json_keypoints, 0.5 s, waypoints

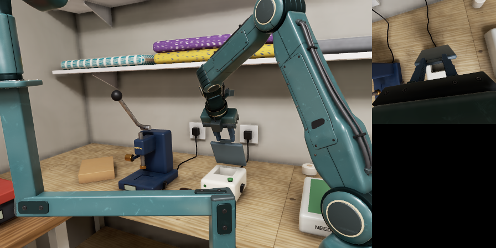R 508 90 1058, 48 -31 -82, -54 -84 0, 40. Camera -358 304 1288, 98 -9 -20, -10 -99 -4
{"arm": {"points": [449.7, 127.1, 1156.2, 523.7, 115.2, 1057.9, 491.5, 64.7, 1058.0]}}

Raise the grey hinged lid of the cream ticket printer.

{"arm": {"points": [537.4, 71.9, 1188.5, 578.9, 77.5, 1072.7, 549.4, 31.4, 1072.9]}}
